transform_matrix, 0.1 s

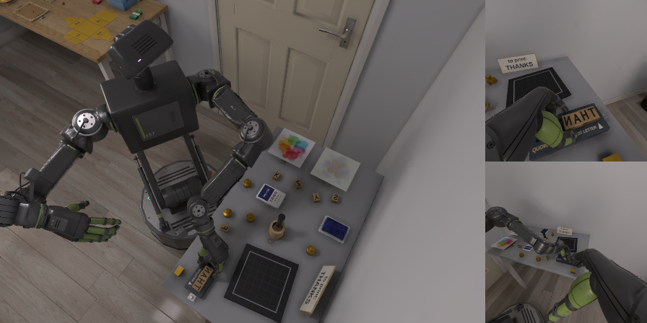R 403 -255 294, -32 51 -80, 85 53 0, 96, tips 15 -12 123, 21 106 124, 4 106 125, -13 107 122, -28 104 102. L 605 -44 35, 28 -45 -85, -85 -53 1, 24, tips 15 -19 124, 15 -73 126, 6 -44 64, -10 -41 57, -22 -41 52. Base. Camera 895 -56 1113, -49 23 -84, 44 90 0
right matrix: -0.429 0.845 -0.319 0.403 0.674 0.534 0.510 -0.255 0.601 0.004 -0.799 0.294; gripper: 0.096; thumb: 0.015 -0.012 0.123; index: 0.021 0.106 0.124; middle: 0.004 0.106 0.125; ring: -0.013 0.107 0.122; little: -0.028 0.104 0.102
left matrix: 0.457 -0.846 0.275 0.605 -0.714 -0.533 -0.453 -0.044 0.530 0.010 -0.848 0.035; gripper: 0.024; thumb: 0.015 -0.019 0.124; index: 0.015 -0.073 0.126; middle: 0.006 -0.044 0.064; ring: -0.010 -0.041 0.057; little: -0.022 -0.041 0.052
base: 0.000 0.000 0.000

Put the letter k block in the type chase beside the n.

right matrix: -0.428 0.845 -0.319 0.403 0.675 0.534 0.509 -0.255 0.600 0.003 -0.800 0.294
left matrix: 0.457 -0.846 0.275 0.604 -0.714 -0.533 -0.453 -0.044 0.530 0.010 -0.848 0.044; gripper: 0.027; thumb: 0.015 -0.017 0.124; index: 0.015 -0.076 0.125; middle: 0.006 -0.044 0.071; ring: -0.010 -0.040 0.064; little: -0.021 -0.039 0.056
